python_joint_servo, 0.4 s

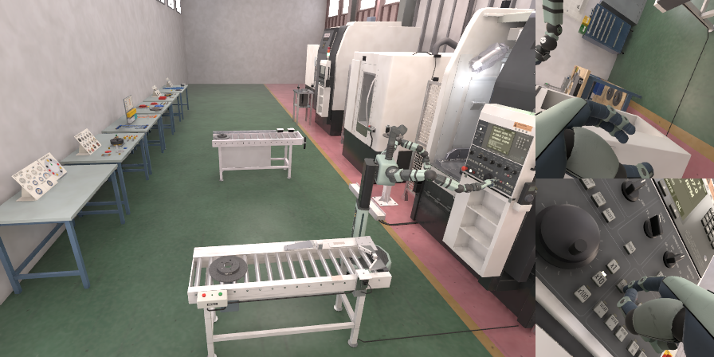R joints 120 38 15 55 -36 18 -41, 765 -393 1297, 90 10 -42, 42 3 91, 0, tips 27 66 79, 24 92 102, 5 33 54, -8 32 49. L joints 136 54 39 100 30 -43 -120, 494 226 1122, 19 -8 -98, -1 100 -8, 34, tips 13 -16 104, 19 -62 105, 5 -62 106, -8 -34 55. Torso joints 827. Base. Camera -651 -2786 2307, -13 90 -41, 99 15 1
right.servo_j([2.092, 0.664, 0.259, 0.962, -0.634, 0.307, -0.719])
right.gripper.move(0.000)
right.move_thumb(0.027, 0.066, 0.079)
right.move_index(0.024, 0.092, 0.102)
right.move_middle(0.005, 0.033, 0.054)
right.move_ring(-0.008, 0.032, 0.049)
left.servo_j([2.375, 0.951, 0.689, 1.745, 0.517, -0.752, -2.091])
left.gripper.move(0.034)
left.move_thumb(0.013, -0.016, 0.104)
left.move_index(0.019, -0.062, 0.105)
left.move_middle(0.005, -0.062, 0.106)
left.move_ring(-0.008, -0.034, 0.055)
torso.move(0.827)
base.move(0.000, 0.000, 0.000)

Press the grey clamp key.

right.servo_j([2.361, 0.813, 0.092, 1.329, -0.723, 0.352, -0.903])
right.move_thumb(0.027, 0.066, 0.080)
right.move_index(0.024, 0.092, 0.103)
left.servo_j([2.379, 0.954, 0.688, 1.750, 0.519, -0.750, -2.091])
left.move_middle(0.005, -0.063, 0.105)
